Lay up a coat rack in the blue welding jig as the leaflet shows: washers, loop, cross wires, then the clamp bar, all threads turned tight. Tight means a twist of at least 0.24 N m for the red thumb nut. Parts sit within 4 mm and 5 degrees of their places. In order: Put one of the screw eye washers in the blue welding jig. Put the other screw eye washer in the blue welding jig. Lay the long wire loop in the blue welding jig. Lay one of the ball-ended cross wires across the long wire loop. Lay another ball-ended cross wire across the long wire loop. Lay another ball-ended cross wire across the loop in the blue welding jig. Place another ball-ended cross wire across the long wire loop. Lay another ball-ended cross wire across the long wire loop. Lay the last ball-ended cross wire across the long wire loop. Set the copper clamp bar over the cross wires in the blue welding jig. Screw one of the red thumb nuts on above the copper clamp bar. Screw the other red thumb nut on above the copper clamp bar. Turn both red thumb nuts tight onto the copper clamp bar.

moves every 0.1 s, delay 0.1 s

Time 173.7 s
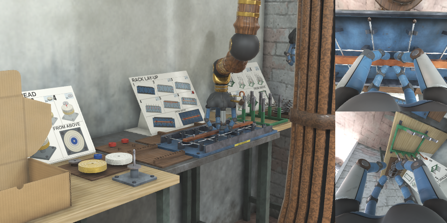C511 R661565860494595532471468590044t500468679i531500678m500531678r469500678e688535743 L559635792500600505507505400028t500524676i521504676m498476676r478495676e568535689

L500500498t500501500i501500500m500499500r499500500
Lt500501500i502499500m501499500r499501500
L500499499t500502500i502499500m501498500r498501500
Lt500503500i503499500m502498500r498502500
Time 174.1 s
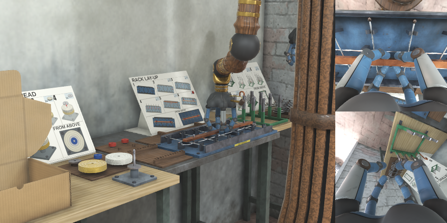C511 R661565860494595532471468590044t500468679i531500678m500531678r469500678e688535743 L559635792500600505507505400032t500526677i523505676m496475676r476494676e568535689

Lt500508501i509498501m502492501r492503501
L500499498t500511502i513496502m503490502r488505502
Lt500513503i511496503m503490502r489505502
Lt500513503i507497502r491504502
